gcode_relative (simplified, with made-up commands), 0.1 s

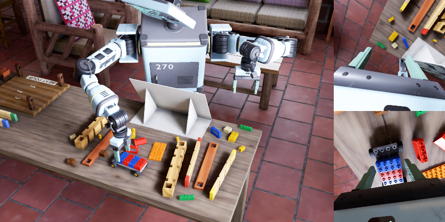R 559 -246 67, -1 0 -100, -89 45 1, 75. L 380 336 305, 0 0 -100, -7 -100 0, 88. Base. Camera 1851 13 1244, -81 -3 -58, -2 100 -2

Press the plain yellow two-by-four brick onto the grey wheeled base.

T1 G91 G1 X-10.7 Y-5.0 Z15.8 A0.1 B-0.5 C-0.4 S74.5
T2 G91 G1 X0.5 Y-1.5 Z-7.6 A0.0 B0.0 C-3.8 S82.0
